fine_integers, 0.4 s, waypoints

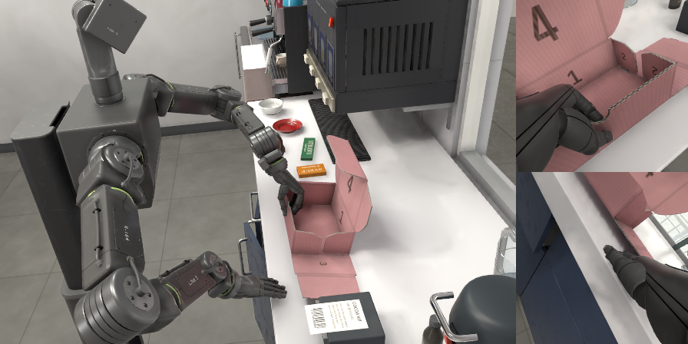R 306 -227 877, 2 2 -100, 89 46 3, 24, tips 47 87 63, 22 120 81, 3 126 89, -14 119 85, -34 105 70. L 435 17 950, -28 -32 -90, -96 18 23, 0, tips 11 -34 103, 14 -45 104, 2 -44 105, -11 -42 102, -24 -43 92. Base. Camera 315 -1042 1725, 4 86 -51, 99 -10 -8
30650,-22722,87707,16263,26760,391,2359,4655,8722,6262,2216,12046,8139,341,12637,8893,-1428,11908,8530,-3371,10451,7022,43466,1749,95003,17690,-20390,845,0,1130,-3419,10297,1399,-4461,10391,250,-4409,10451,-1139,-4222,10229,-2358,-4309,9175,0,0,0

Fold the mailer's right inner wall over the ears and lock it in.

35099,-23150,87740,15748,27061,445,2428,4683,8767,6293,2283,12117,8081,368,12859,8569,-1462,12119,8217,-3367,10445,7050,43811,1730,96058,17514,-19948,194,0,1061,-5645,9186,1696,-3045,9716,350,-4010,10251,-965,-3880,10104,-2351,-4306,9175,-4,-6,0
